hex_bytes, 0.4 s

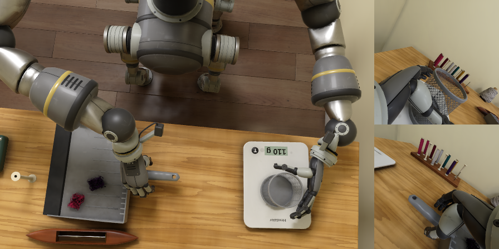R -85 970 57, 22 98 1, 4 0 -100, 48, tips 13 9 104, 18 69 105, 4 70 105, -10 70 102, -23 71 92. L 238 944 18, -94 19 -28, -29 -1 96, 81, tips 12 22 96, 18 -101 97, 4 -101 98, -11 -102 95, -23 -97 79. Camera 1022, 1 98 19, 100 -1 0

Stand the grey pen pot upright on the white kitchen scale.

89A7B55868008008006618008008008008008008008008008008008008008008009417F55E9800800800000800800800800800800800800800800800800800800800
